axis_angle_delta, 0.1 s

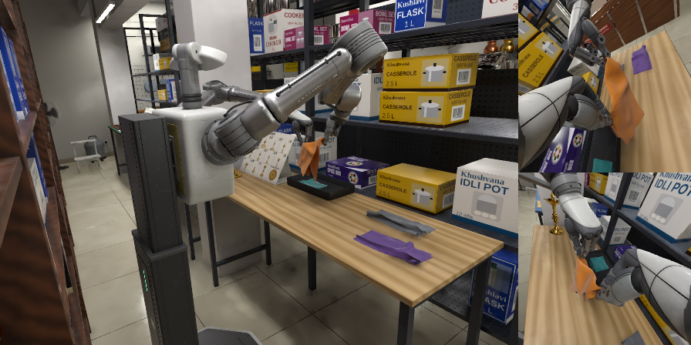R 603 -34 325, -23 23 -95, 69 72 0, 0, tips 17 41 135, 19 54 135, 7 48 68, -11 47 60. L 599 105 303, 6 3 -100, -49 87 0, 0, tips 17 -43 136, 18 -58 136, 7 -49 68, -11 -47 61. Base. Camera -340 -1016 597, 51 82 -28, 84 -54 -6

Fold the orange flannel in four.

right position: -0.1 0.0 0.7; rotation: -0.42 -0.23 0.88 1.8; thumb: 0.3 2.8 -1.1; index: 0.4 -2.5 -1.2; middle: 0.0 0.0 0.0; ring: 0.0 0.0 0.0
left position: 0.0 0.1 0.1; rotation: -0.23 0.37 0.90 0.5; thumb: 0.2 -1.3 -0.4; index: 0.1 0.9 -0.3; middle: 0.0 0.1 0.0; ring: 0.0 0.1 0.0
base: 0.0 0.0 0.0
